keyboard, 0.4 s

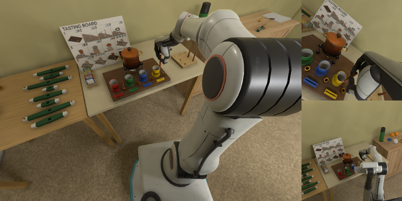R 64 469 640, -1 100 5, -44 -5 90, 0, tips 24 51 154, 26 80 156, 9 64 89, -15 61 79, -31 59 72. Base. Camera 614, 0 82 57, 100 0 0

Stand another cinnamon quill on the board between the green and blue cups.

> a79 r11 s50
